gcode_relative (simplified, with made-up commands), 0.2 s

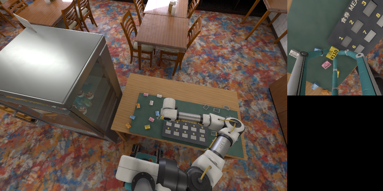R 420 -74 87, 0 0 -100, -100 -5 0, 29, tips 0 -30 200, 14 8 200, -14 8 200. Base. Camera 49 9 1126, 47 11 -88, 23 -97 0

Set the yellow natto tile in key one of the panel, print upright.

G91 G1 X-13.4 Y-26.1 Z-3.3 A0.4 B-0.3 C-1.2 S14.2
